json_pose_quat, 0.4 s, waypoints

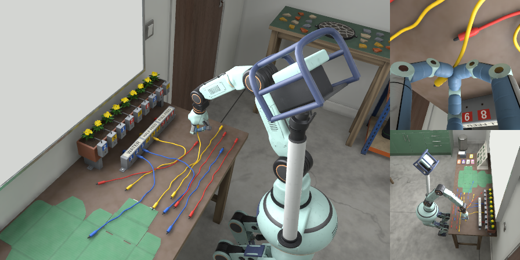R 451 -156 60, 8 -14 -99, 87 49 0, 0, tips 0 -12 133, 5 3 134, -5 2 135. Base. Camera -55 1090 1228, 29 -70 -65, -89 -44 8
{"arm": {"position": [0.451, -0.156, 0.060], "rotation": [0.069, 0.506, 0.859, -0.040], "gripper": 0.000, "thumb": [0.000, -0.012, 0.133], "index": [0.005, 0.003, 0.134], "middle": [-0.005, 0.002, 0.135]}, "base": [0.000, 0.000, 0.000]}

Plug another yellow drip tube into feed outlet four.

{"arm": {"position": [0.478, -0.102, 0.062], "rotation": [0.082, 0.293, 0.952, -0.024], "gripper": 0.024, "thumb": [0.000, 0.010, 0.114], "index": [-0.022, -0.013, 0.101], "middle": [0.024, -0.014, 0.100]}}
